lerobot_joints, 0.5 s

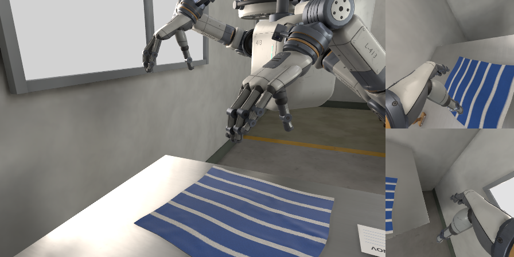R joints 112 9 -85 96 -105 94 -94, 438 66 1170, 0 0 -100, 100 0 0, 96, tips 15 -12 123, 21 106 124, 4 106 125, -13 107 122, -28 104 102. L joints -9 59 45 120 69 -96 7, 355 396 1076, 0 0 -100, -100 0 0, 96, tips 15 12 123, 21 -106 124, 4 -106 125, -13 -107 122, -28 -104 102. Torso joints 629. Camera 615 790 1220, -30 -91 -29, -95 32 -2
{"right_j1.pos": 111.9, "right_j2.pos": 8.9, "right_j3.pos": -85.2, "right_j4.pos": 95.6, "right_j5.pos": -104.6, "right_j6.pos": 93.8, "right_j7.pos": -94.3, "right_grip.pos": 100, "right_thumb_x.pos": 14.9, "right_thumb_y.pos": -12.0, "right_thumb_z.pos": 123.1, "right_index_x.pos": 21.1, "right_index_y.pos": 105.6, "right_index_z.pos": 124.3, "right_middle_x.pos": 3.9, "right_middle_y.pos": 106.3, "right_middle_z.pos": 125.3, "right_ring_x.pos": -12.6, "right_ring_y.pos": 106.7, "right_ring_z.pos": 121.6, "right_little_x.pos": -28.2, "right_little_y.pos": 104.3, "right_little_z.pos": 102.2, "left_j1.pos": -9.3, "left_j2.pos": 58.6, "left_j3.pos": 44.6, "left_j4.pos": 120.5, "left_j5.pos": 68.7, "left_j6.pos": -95.5, "left_j7.pos": 6.7, "left_grip.pos": 100, "left_thumb_x.pos": 15.0, "left_thumb_y.pos": 12.0, "left_thumb_z.pos": 123.1, "left_index_x.pos": 21.1, "left_index_y.pos": -105.6, "left_index_z.pos": 124.2, "left_middle_x.pos": 4.0, "left_middle_y.pos": -106.2, "left_middle_z.pos": 125.3, "left_ring_x.pos": -12.6, "left_ring_y.pos": -106.9, "left_ring_z.pos": 121.5, "left_little_x.pos": -28.2, "left_little_y.pos": -104.4, "left_little_z.pos": 102.2, "t1.pos": 629.5}

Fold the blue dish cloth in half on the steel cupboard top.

{"right_j1.pos": 112.2, "right_j2.pos": 8.8, "right_j3.pos": -84.7, "right_j4.pos": 95.1, "right_j5.pos": -104.3, "right_j6.pos": 94.2, "right_j7.pos": -94.7, "right_grip.pos": 100, "right_thumb_x.pos": 14.9, "right_thumb_y.pos": -12.0, "right_thumb_z.pos": 123.1, "right_index_x.pos": 21.1, "right_index_y.pos": 105.6, "right_index_z.pos": 124.3, "right_middle_x.pos": 3.9, "right_middle_y.pos": 106.3, "right_middle_z.pos": 125.3, "right_ring_x.pos": -12.6, "right_ring_y.pos": 106.7, "right_ring_z.pos": 121.6, "right_little_x.pos": -28.2, "right_little_y.pos": 104.3, "right_little_z.pos": 102.2, "left_j1.pos": -8.7, "left_j2.pos": 59.2, "left_j3.pos": 44.7, "left_j4.pos": 120.2, "left_j5.pos": 69.3, "left_j6.pos": -96.0, "left_j7.pos": 7.0, "left_grip.pos": 100, "left_thumb_x.pos": 15.0, "left_thumb_y.pos": 12.0, "left_thumb_z.pos": 123.1, "left_index_x.pos": 21.1, "left_index_y.pos": -105.6, "left_index_z.pos": 124.2, "left_middle_x.pos": 4.0, "left_middle_y.pos": -106.2, "left_middle_z.pos": 125.3, "left_ring_x.pos": -12.6, "left_ring_y.pos": -106.9, "left_ring_z.pos": 121.5, "left_little_x.pos": -28.2, "left_little_y.pos": -104.4, "left_little_z.pos": 102.2, "t1.pos": 606.9}
